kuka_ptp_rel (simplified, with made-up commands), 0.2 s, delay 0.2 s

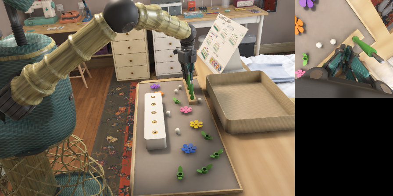R joints 125 2 51 83 134 65 -62, 772 152 75, 0 0 -100, 87 50 0, 3. Torso joints 505. Base. Camera 616 -1110 673, -4 87 -49, 100 0 -9

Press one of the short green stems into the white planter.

PTP_REL {A1 2.31, A2 3.08, A3 1.80, A4 3.88, A5 -0.72, A6 1.36, A7 -3.35}
GRIP(0.2)
